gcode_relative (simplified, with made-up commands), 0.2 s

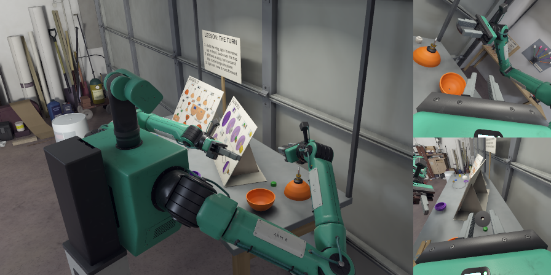R 602 -174 235, 38 87 -32, 92 -35 14, 34. L 454 -55 216, 19 -96 -20, -82 -26 51, 26. Base. Camera -428 -896 871, 60 68 -42, 73 -68 -7

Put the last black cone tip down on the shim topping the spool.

T1 G91 G1 X15.2 Y-13.1 Z-15.6 A-5.8 B5.1 C-3.6 S25.7
T2 G91 G1 X-3.5 Y-14.3 Z-14.3 A7.2 B-4.1 C-1.1 S26.0
